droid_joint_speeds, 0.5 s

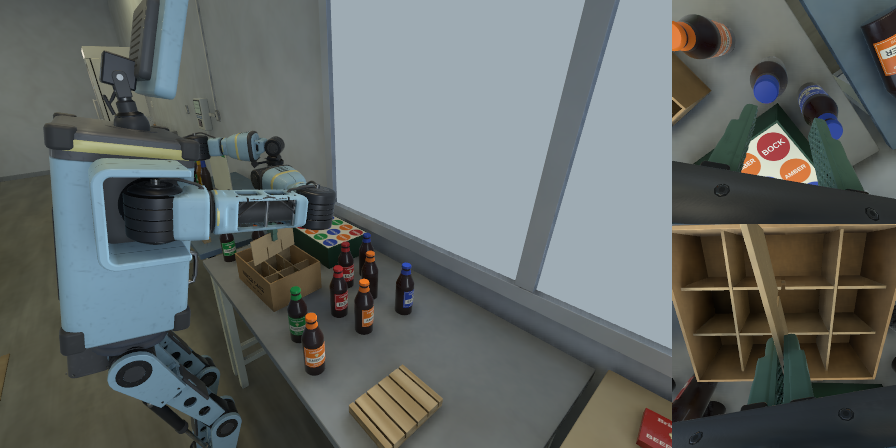R joints 93 10 -89 102 78 -91 77, 373 30 953, 1 0 -100, -26 97 0, 3. L joints 100 44 -87 85 85 -94 -8, 528 298 996, -5 7 -100, 76 65 1, 47. Torso joints 487. Base. Camera -25 -883 1444, 54 73 -42, 80 -60 -3

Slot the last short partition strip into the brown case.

[-0.07, 0.00, -0.03, -0.03, -0.08, 0.04, 0.10, 0.97, 0.00, 0.00, 0.00, 0.00, 0.00, 0.00, 0.00, 0.57, 0.000, 0.000, 0.000, 0.000]
